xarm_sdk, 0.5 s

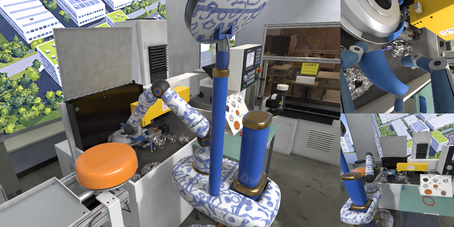R 617 -20 293, 53 -65 -54, -50 -75 43, 78, tips 0 -62 146, 14 8 140, -51 35 145. Base. Camera -376 817 947, 59 -71 -38, -78 -63 -4
arm.set_servo_cartesian([617.0, -19.6, 293.3, 141.4, -46.4, -3.2])
arm.set_gripper_position(466)
arm.move_thumb(0.0, -62.3, 146.1)
arm.move_index(14.4, 7.8, 140.2)
arm.move_middle(-51.2, 35.4, 145.5)
base.move(0.0, 0.0, 0.0)

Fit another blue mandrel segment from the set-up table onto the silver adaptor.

arm.set_servo_cartesian([618.4, 25.2, 297.1, 141.4, -46.4, 1.5])
arm.set_gripper_position(376)
arm.move_thumb(1.0, -33.3, 144.1)
arm.move_index(14.9, 8.8, 140.6)
arm.move_middle(-24.3, -2.6, 139.5)
base.move(-0.1, 0.0, 0.0)
